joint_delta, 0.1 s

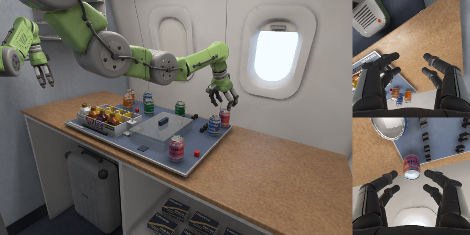R joints 12 36 28 39 150 93 67, 742 -346 144, 40 -12 -91, 29 96 0, 56, tips 18 -36 147, 18 36 147, -18 35 146, -18 -36 146. L joints 48 -31 88 61 127 153 -48, 363 443 172, 15 -9 -98, 50 86 0, 51, tips 18 33 147, 18 -33 147, -18 -32 147, -18 33 147. Torso joints 753. Base. Camera -151 -629 435, 79 48 -38, 54 -84 5

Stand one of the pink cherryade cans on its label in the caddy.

R499501497500501496502501t500500500i500501500m500500500r500500500 L500500500500500500500501t500500500i500500500m500500500r500500500 B500500500
